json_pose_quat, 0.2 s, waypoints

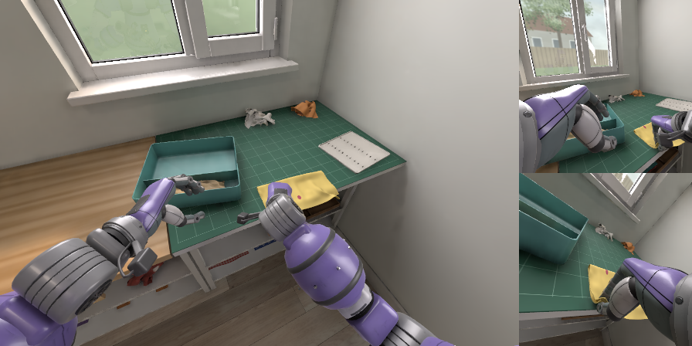R 512 -105 18, 21 -5 -98, 95 -25 21, 0, tips 15 31 123, 18 46 124, 4 46 124, -12 47 121. L 440 83 171, 38 -55 -74, -90 -5 -42, 40, tips 15 -19 124, 21 -74 125, 4 -74 125, -12 -75 121. Base. Head -8 45. Camera 167 -11 516, 70 -10 -71, -14 -99 0
{"right": {"position": [0.512, -0.105, 0.018], "rotation": [0.084, 0.786, 0.608, 0.066], "gripper": 0.000, "thumb": [0.015, 0.031, 0.123], "index": [0.018, 0.046, 0.124], "middle": [0.004, 0.046, 0.124], "ring": [-0.012, 0.047, 0.121]}, "left": {"position": [0.440, 0.083, 0.171], "rotation": [0.050, 0.632, -0.687, 0.354], "gripper": 0.040, "thumb": [0.015, -0.019, 0.124], "index": [0.021, -0.074, 0.125], "middle": [0.004, -0.074, 0.125], "ring": [-0.012, -0.075, 0.121]}, "base": [0.000, 0.000, 0.000], "head": [-0.141, 0.784]}

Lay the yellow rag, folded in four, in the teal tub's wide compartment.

{"right": {"thumb": [0.017, 0.046, 0.119], "index": [0.019, 0.036, 0.120], "middle": [0.005, 0.042, 0.123]}, "left": {"position": [0.440, 0.083, 0.172], "middle": [0.004, -0.075, 0.125]}, "head": [-0.139, 0.784]}
